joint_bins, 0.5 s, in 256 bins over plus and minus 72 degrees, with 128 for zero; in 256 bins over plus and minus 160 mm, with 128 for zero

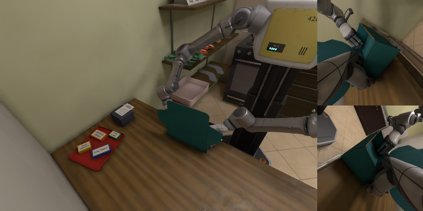R joints 10 56 -30 96 92 -45 -101, 550 -372 889, 50 4 -86, -9 100 0, 6, tips 17 39 133, 24 61 134, 6 61 134, -11 62 131. L joints 62 16 -113 88 -6 -42 57, 524 -134 887, 50 8 -87, -16 99 0, 5, tips 17 -40 134, 25 -62 135, 6 -63 135, -11 -63 131. Torso joints 931. Base. Camera 1058 22 1599, -56 -54 -63, -65 76 -7

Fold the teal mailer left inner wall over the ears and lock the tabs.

128 128 128 128 128 128 128 0 127 125 129 128 129 129 128 128 128 128 128 128 128 128 128 128 128 128 128 0 128 128 129 128 128 128 128 128 128 128 128 128 128 160 64 141
